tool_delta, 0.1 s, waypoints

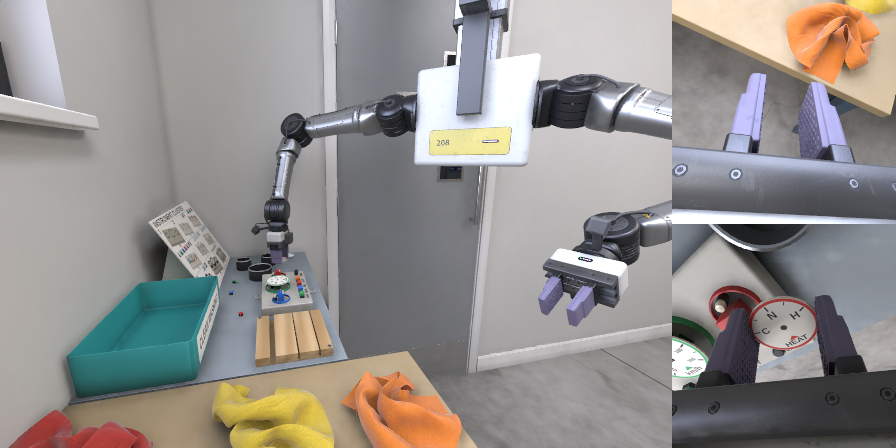R -206 360 1047, 0 100 1, 22 0 98, 46. L 349 237 437, -75 50 -44, -50 0 86, 29. Base. Camera 1292, 0 22 98, 100 1 0

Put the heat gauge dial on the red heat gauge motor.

R490460497501500498497 L500500500500500500500 B500500500
